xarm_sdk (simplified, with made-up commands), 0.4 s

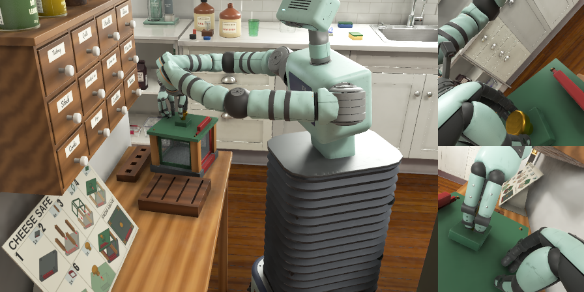R 511 -299 921, -24 24 -94, 68 73 1, 14, tips 12 26 105, 18 52 105, 3 53 105. L 478 -227 952, 0 0 -100, 37 93 0, 28, tips 13 -19 104, 18 -60 105, 4 -59 105. Base. Camera 712 1263 1583, -22 -86 -45, -97 24 0
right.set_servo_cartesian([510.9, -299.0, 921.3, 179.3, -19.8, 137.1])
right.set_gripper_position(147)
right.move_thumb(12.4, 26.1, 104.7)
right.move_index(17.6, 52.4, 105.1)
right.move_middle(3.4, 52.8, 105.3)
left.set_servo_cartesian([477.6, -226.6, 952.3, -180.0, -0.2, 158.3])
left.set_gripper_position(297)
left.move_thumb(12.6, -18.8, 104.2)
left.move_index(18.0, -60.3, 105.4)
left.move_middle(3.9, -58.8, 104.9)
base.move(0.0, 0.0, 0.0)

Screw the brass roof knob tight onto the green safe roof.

right.set_servo_cartesian([510.2, -300.1, 915.3, 180.0, -20.1, 136.9])
right.set_gripper_position(159)
right.move_thumb(12.2, 26.3, 104.1)
right.move_index(17.6, 51.9, 104.9)
right.move_middle(3.3, 55.4, 107.2)
left.set_servo_cartesian([478.7, -226.9, 951.6, -180.0, -0.3, 159.5])
left.set_gripper_position(311)
left.move_thumb(12.5, -17.6, 104.2)
left.move_index(18.8, -61.8, 105.4)
left.move_middle(3.7, -60.1, 104.6)
